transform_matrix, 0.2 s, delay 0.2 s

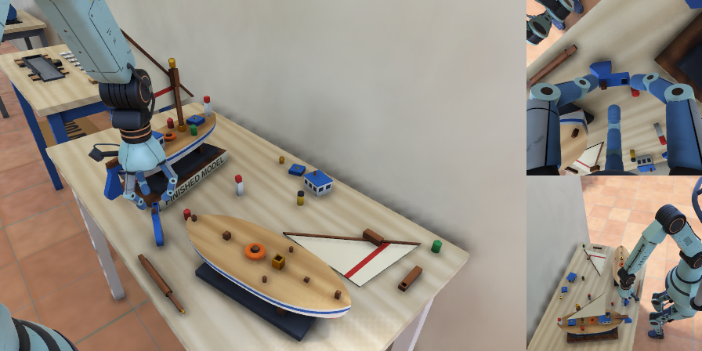R 319 244 116, 0 0 -100, 90 44 -1, 44, tips 0 -30 146, 26 15 147, -26 15 146. Base. Camera 97 -416 614, 53 63 -57, 76 -65 -1
matrix: -0.445 0.896 -0.005 0.319 0.896 0.445 -0.004 0.244 -0.001 -0.006 -1.000 0.116; gripper: 0.044; thumb: 0.000 -0.030 0.146; index: 0.026 0.015 0.147; middle: -0.026 0.015 0.146
base: 0.000 0.000 0.000

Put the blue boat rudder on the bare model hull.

matrix: -0.471 0.882 -0.004 0.317 0.882 0.471 -0.005 0.245 -0.002 -0.006 -1.000 0.113; gripper: 0.043; thumb: 0.000 -0.028 0.147; index: 0.024 0.014 0.147; middle: -0.024 0.014 0.147
